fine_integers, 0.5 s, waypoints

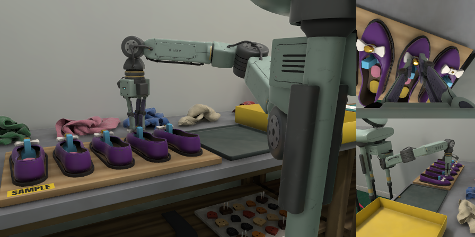R 742 158 918, 0 -1 -100, 31 -95 1, 15. Base. Camera -140 474 1131, 86 -46 -21, -47 -88 1
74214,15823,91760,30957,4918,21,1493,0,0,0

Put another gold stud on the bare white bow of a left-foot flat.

74221,15831,91731,30969,4919,3,3018,-4,5,0
